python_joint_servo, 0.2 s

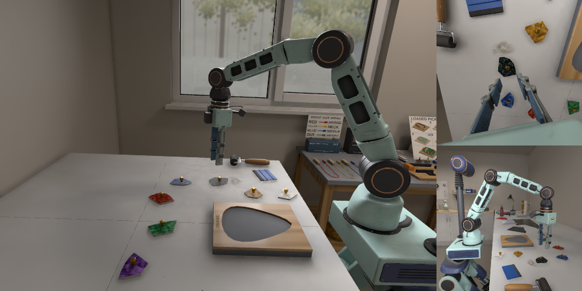R joints 19 24 -14 88 7 68 -54, 480 -250 106, 1 1 -100, -34 94 1, 42. Torso joints 295. Base. Camera 502 670 450, -3 -95 -31, -100 1 4
arm.servo_j([0.339, 0.422, -0.237, 1.542, 0.122, 1.186, -0.945])
arm.gripper.move(0.042)
torso.move(0.295)
base.move(0.000, 0.000, 0.000)

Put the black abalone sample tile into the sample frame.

arm.servo_j([0.381, 0.425, -0.210, 1.606, 0.108, 1.115, -1.129])
